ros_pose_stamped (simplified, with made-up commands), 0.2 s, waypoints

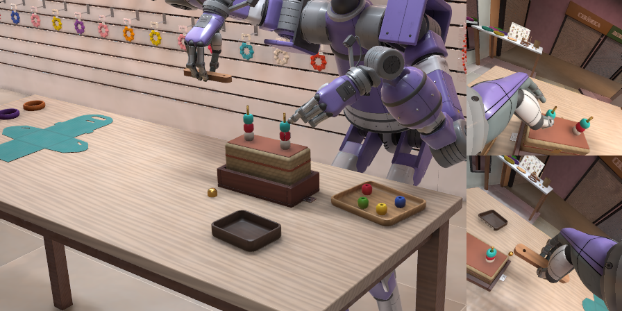R 541 -111 254, 0 1 -100, 100 -1 0, 17, tips 15 31 123, 23 64 125, 6 64 125, -10 43 56. L 533 138 191, 25 -78 -58, -95 -30 0, 22, tips 15 -21 125, 15 -73 125, 6 -44 74, -10 -40 66. Base. Camera 1855 1078 736, -71 -61 -36, -63 77 -5
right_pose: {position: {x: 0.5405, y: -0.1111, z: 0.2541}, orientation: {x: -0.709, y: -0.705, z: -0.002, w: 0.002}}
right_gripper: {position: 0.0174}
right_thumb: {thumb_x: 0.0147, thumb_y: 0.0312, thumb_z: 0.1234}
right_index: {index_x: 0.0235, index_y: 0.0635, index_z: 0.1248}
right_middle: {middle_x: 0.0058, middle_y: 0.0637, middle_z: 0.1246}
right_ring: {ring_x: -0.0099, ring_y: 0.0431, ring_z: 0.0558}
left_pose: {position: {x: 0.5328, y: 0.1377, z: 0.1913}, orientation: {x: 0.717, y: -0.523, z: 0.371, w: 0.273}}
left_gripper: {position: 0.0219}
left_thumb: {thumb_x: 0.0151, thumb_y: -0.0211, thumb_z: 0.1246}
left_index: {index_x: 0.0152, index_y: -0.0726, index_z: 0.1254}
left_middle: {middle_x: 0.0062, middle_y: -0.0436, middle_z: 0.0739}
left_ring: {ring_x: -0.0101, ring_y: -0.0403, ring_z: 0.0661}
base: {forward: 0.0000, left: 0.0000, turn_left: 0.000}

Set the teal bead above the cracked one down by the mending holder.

right_pose: {position: {x: 0.5404, y: -0.1297, z: 0.2545}, orientation: {x: -0.709, y: -0.705, z: 0.000, w: 0.001}}
right_gripper: {position: 0.0029}
right_thumb: {thumb_x: 0.0171, thumb_y: 0.0491, thumb_z: 0.1171}
right_index: {index_x: 0.0222, index_y: 0.0541, index_z: 0.1219}
right_middle: {middle_x: 0.0055, middle_y: 0.0547, middle_z: 0.1209}
right_ring: {ring_x: -0.0099, ring_y: 0.0427, ring_z: 0.0562}
left_pose: {position: {x: 0.5328, y: 0.1380, z: 0.1915}, orientation: {x: 0.718, y: -0.523, z: 0.371, w: 0.273}}
left_gripper: {position: 0.0223}
left_thumb: {thumb_x: 0.0152, thumb_y: -0.0208, thumb_z: 0.1246}
left_index: {index_x: 0.0150, index_y: -0.0727, index_z: 0.1253}
left_middle: {middle_x: 0.0061, middle_y: -0.0434, middle_z: 0.0732}
left_ring: {ring_x: -0.0101, ring_y: -0.0403, ring_z: 0.0662}
base: {forward: -0.0001, left: 0.0001, turn_left: 0.000}
